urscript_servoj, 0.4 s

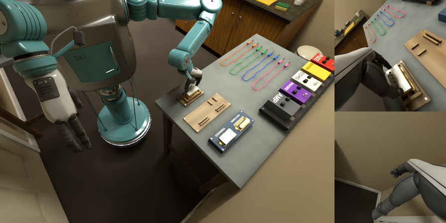R joints 116 16 -77 89 70 -96 69, 552 -32 349, 0 0 -100, 100 0 0, 96, tips 15 -12 123, 21 106 124, 4 106 125. L joints 83 77 -92 131 64 -108 166, 344 406 69, 9 -8 -99, 34 -94 11, 39, tips 15 -9 125, 15 -82 125, 6 -44 70. Torso joints 264. Base. Camera 795 92 700, -49 20 -85, 37 93 1
servoj([2.0240, 0.2826, -1.3434, 1.5503, 1.2251, -1.6815, 1.2095]) # right
rq_move(0) # right
set_thumb([0.015, -0.012, 0.123]) # right
set_index([0.021, 0.106, 0.124]) # right
set_middle([0.004, 0.106, 0.125]) # right
servoj([1.4433, 1.3377, -1.6035, 2.2835, 1.1250, -1.8896, 2.9003]) # left
rq_move(151) # left
set_thumb([0.015, -0.009, 0.125]) # left
set_index([0.015, -0.082, 0.125]) # left
set_middle([0.006, -0.044, 0.070]) # left
set_torso([0.264])
set_base([0.000, 0.000, 0.0000])

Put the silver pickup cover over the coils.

servoj([1.4441, 1.3334, -1.6018, 2.2759, 1.1251, -1.8890, 2.8963]) # left
rq_move(192) # left
set_thumb([0.015, -0.012, 0.125]) # left
set_index([0.015, -0.080, 0.125]) # left
